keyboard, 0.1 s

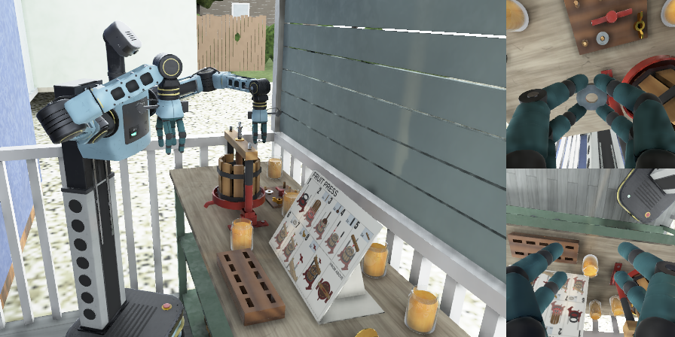R -225 353 1159, 0 100 0, -44 0 90, 57, tips 19 -37 131, 19 37 132, -19 36 131, -19 -36 131. L 37 496 1734, 2 100 0, 7 0 -100, 5, tips 19 11 130, 19 -10 130, -19 -12 130, -19 14 130. Base. Camera 742, 1 34 94, 100 -2 0

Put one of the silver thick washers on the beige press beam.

R> x1 L> a15 r21 s7 e2 x5
